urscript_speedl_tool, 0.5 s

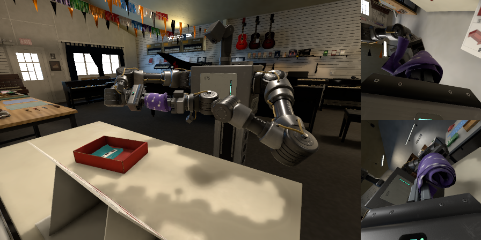R -93 124 703, 99 0 -16, -12 64 -76, 4. L -101 134 661, -99 0 15, -15 15 -98, 4. Base. Camera 1254, -1 30 95, 100 2 0

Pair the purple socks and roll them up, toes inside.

speedl(in_tool([-0.010, 0.015, 0.000, 0.01, -0.01, -0.62]), a=5) # right
rq_move(255) # right
speedl(in_tool([0.000, -0.001, -0.002, 0.00, 0.01, 0.18]), a=5) # left
rq_move(255) # left
set_base([0.000, 0.000, 0.000])
